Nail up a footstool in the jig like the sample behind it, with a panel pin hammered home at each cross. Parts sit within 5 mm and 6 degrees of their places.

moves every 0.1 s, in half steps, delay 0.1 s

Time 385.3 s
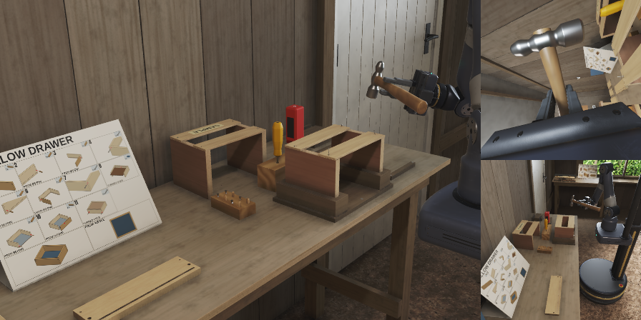C521 R591596627403478493477597500024e648526611

R469698501505500438500
R505466498500500509500
R536284499498500565500
R532332493500498551500
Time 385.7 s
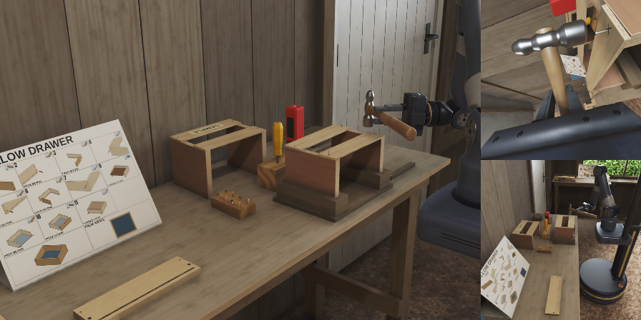C521 R589608628401490493490599500024e647533623

R504490497502500505500
R471668504503502451500
R464726501506500432500
R498520499501498494500
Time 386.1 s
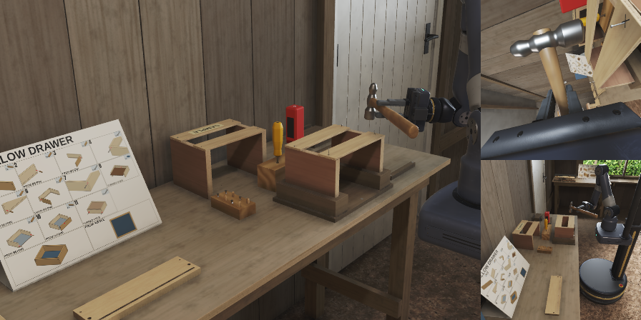C521 R588618628400500493500600501023e647531621

R531308508498500555500
R518384542501498525500
R486558580505498471500
R482586571502500468500
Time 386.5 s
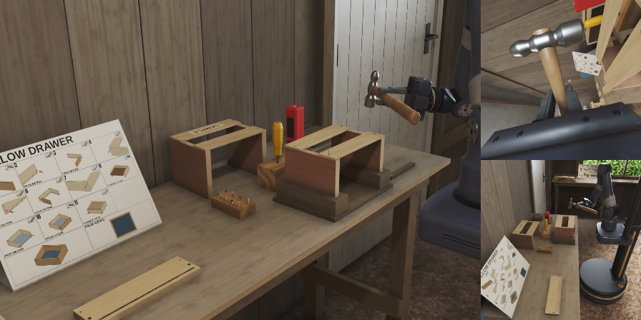C521 R589606634401492491491600502023e648528616

R494532526502502487500
R500500500
hold
hold
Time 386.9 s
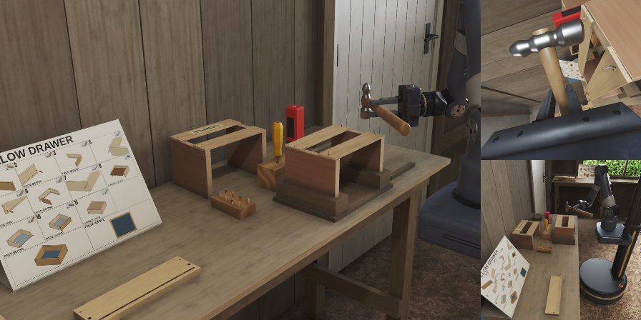C521 R587614640400502492502600501023e647531621

hold
R538422447501500531500
R571358405499500557500
R555394426500500542500
R513482473501498512500
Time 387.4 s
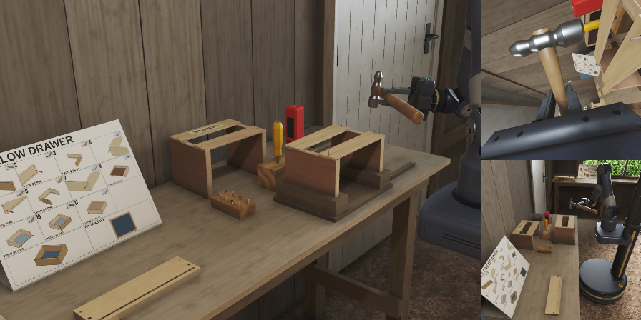C521 R595599631402482493482598501023e651528614

R463628498503498461500
R436740499506500423500
R478592496503500470500
R541348502498500546500
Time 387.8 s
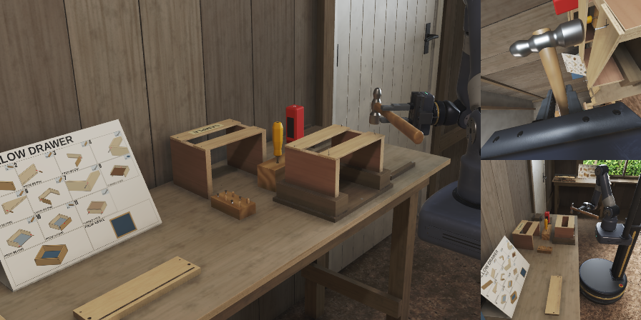C521 R590621627400503492503600502024e649535627

R560292500492500563500
R537392493501498536500
R487558500502500486500
R444714502505502434500
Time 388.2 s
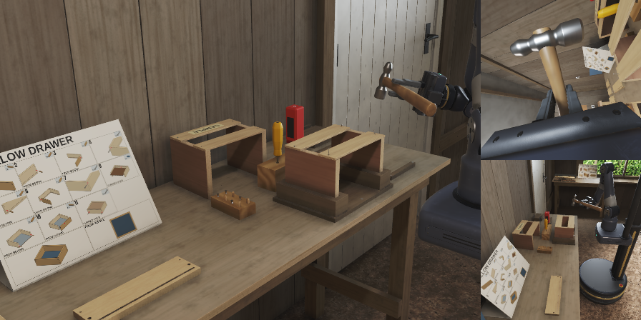C521 R598595627403476492476597500024e652527612

R455674496504500444500
R516442499501498516500
R558290503492500563500
R548340496495498548500
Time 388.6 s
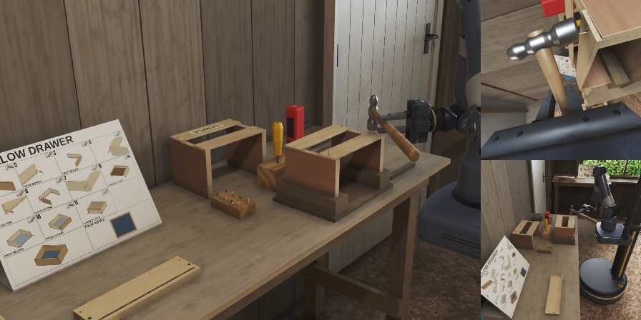C521 R592615627400496492496600503025e651533623

R506492496498500504500
R459656503503502453500
R441728499506500427500
R488542497502498486500
